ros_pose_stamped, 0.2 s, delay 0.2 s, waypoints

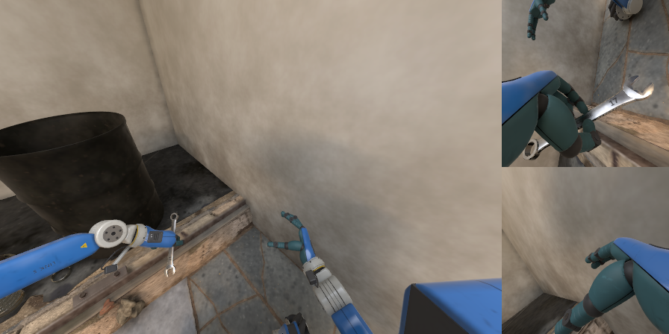R 468 -170 374, 67 73 -14, 74 -62 26, 96, tips 15 -12 123, 21 106 124, 4 106 125. L 526 209 291, 40 -3 -92, 7 100 -1, 6, tips 17 -30 106, 18 -58 109, 6 -45 63. Base. Head -10 35. Camera 138 -15 884, 81 -14 -57, -18 -98 0
right_pose: {position: {x: 0.4680, y: -0.1699, z: 0.3744}, orientation: {x: -0.645, y: -0.395, z: -0.629, w: 0.180}}
right_gripper: {position: 0.0960}
right_thumb: {thumb_x: 0.0150, thumb_y: -0.0120, thumb_z: 0.1231}
right_index: {index_x: 0.0212, index_y: 0.1056, index_z: 0.1243}
right_middle: {middle_x: 0.0040, middle_y: 0.1063, middle_z: 0.1253}
left_pose: {position: {x: 0.5263, y: 0.2087, z: 0.2912}, orientation: {x: 0.032, y: 0.979, z: -0.010, w: 0.202}}
left_gripper: {position: 0.0060}
left_thumb: {thumb_x: 0.0170, thumb_y: -0.0302, thumb_z: 0.1058}
left_index: {index_x: 0.0182, index_y: -0.0579, index_z: 0.1085}
left_middle: {middle_x: 0.0063, middle_y: -0.0446, middle_z: 0.0629}
base: {forward: 0.0000, left: 0.0000, turn_left: 0.000}
head: {pan: -0.176, tilt: 0.610}

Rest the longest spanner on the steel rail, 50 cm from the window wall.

right_pose: {position: {x: 0.4684, y: -0.1699, z: 0.3739}, orientation: {x: -0.646, y: -0.394, z: -0.629, w: 0.180}}
left_pose: {position: {x: 0.5432, y: 0.2464, z: 0.2812}, orientation: {x: -0.038, y: 0.989, z: -0.005, w: 0.146}}
left_gripper: {position: 0.0000}
left_thumb: {thumb_x: 0.0169, thumb_y: -0.0322, thumb_z: 0.1038}
left_index: {index_x: 0.0192, index_y: -0.0519, index_z: 0.1045}
left_middle: {middle_x: 0.0063, middle_y: -0.0446, middle_z: 0.0628}
base: {forward: 0.0005, left: 0.0002, turn_left: 0.000}
head: {pan: -0.170, tilt: 0.628}
